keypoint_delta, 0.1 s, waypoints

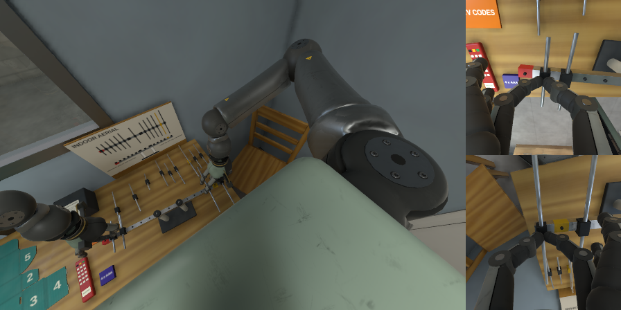R -52 619 275, -5 100 -3, -87 -6 -49, 0, tips 0 -8 144, 23 77 145, 0 8 147, -23 77 145. L -439 619 57, -5 100 -2, 87 5 48, 0, tips 0 8 145, 23 -79 144, 0 -8 147, -23 -79 144. Base. Camera 759, 0 84 54, 100 0 0

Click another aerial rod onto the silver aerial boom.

R502518500500500500500500500t500517491i500500500m500472483r500500500 L499516500502500500502500500t500482490i500500500m500530482r500500500 B500500500
